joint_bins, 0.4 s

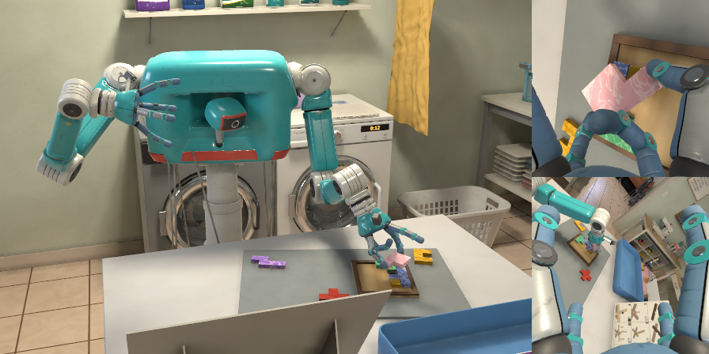R joints 45 32 -6 106 109 -77 52, 428 -92 443, -7 98 -19, 99 8 8, 126, tips 0 -73 123, 72 0 123, 0 72 123, -72 0 123. L joints 15 6 8 105 -20 -92 128, 479 427 81, 39 45 -80, 75 -66 -1, 67, tips 0 40 123, 97 0 107, 0 -40 123, 17 0 79. Torso joints 515. Camera 1769 74 765, -94 3 -34, 4 100 -1

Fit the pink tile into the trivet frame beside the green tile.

128 128 128 128 128 128 128 255 128 128 128 128 128 128 128 128 128 128 128 128 133 86 123 120 50 102 192 105 128 128 128 128 128 128 128 128 128 128 128 128 128
